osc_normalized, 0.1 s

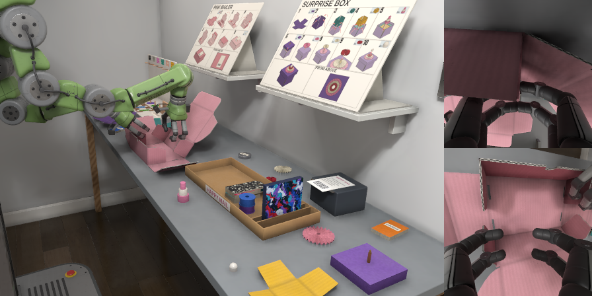R 555 -97 88, -3 30 -95, 3 95 30, 42, tips 18 -29 131, 18 29 130, -18 29 130, -18 -28 130. L 509 87 54, 74 -8 -67, 4 100 -7, 0, tips 18 8 130, 18 -6 130, -18 -5 129, -18 5 130. Base. Camera -4 -1423 533, 48 81 -33, 86 -50 1

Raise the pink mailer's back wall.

[-0.064, -0.010, -0.020, 0.000, 0.000, 0.000, 0.33, 0.000, 0.000, 0.000, 0.000, 0.000, 0.000, 0.000, 0.000, 0.000, 0.000, -0.007, 0.004, 0.000, 0.000, 0.000, 0.000, 0.000, 0.000, 0.99, 0.000, 0.000, 0.000, 0.000, 0.000, 0.000, 0.000, 0.000, 0.000, 0.000, 0.000, 0.000, 0.000, 0.000, 0.000]
